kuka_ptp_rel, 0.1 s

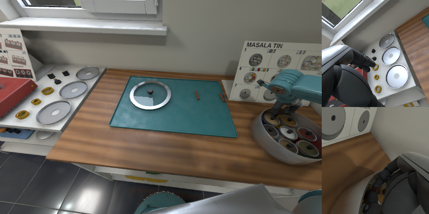R joints 101 86 -110 102 51 -97 116, 367 -610 57, -14 -7 -99, -14 -99 9, 1, tips 18 34 106, 19 57 108, 6 44 64. L joints 35 105 18 112 106 -89 26, 387 415 398, 0 0 -100, -100 0 0, 96, tips 15 12 123, 21 -106 124, 4 -106 125. Torso joints 244. Base. Head -11 50. Camera 169 -15 493, 62 -13 -77, -20 -98 0

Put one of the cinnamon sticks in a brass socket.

R: PTP_REL {A1 -0.14, A2 -0.13, A3 -0.05, A4 -0.13, A5 0.01, A6 0.15, A7 0.12}
R: GRIP(0.5)
R: SET_thumb({thumb_x 0.5, thumb_y -1.3, thumb_z 1.0})
R: SET_index({index_x -0.5, index_y 2.4, index_z 1.7})
